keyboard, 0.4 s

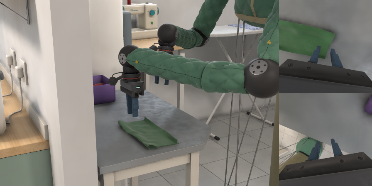R 89 467 1673, -14 96 -24, -87 0 49, 36. L -33 511 1414, 2 100 -5, -43 5 90, 34. Base. Camera 560, 0 30 96, 100 2 0

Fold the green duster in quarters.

L> a1 f27 w3
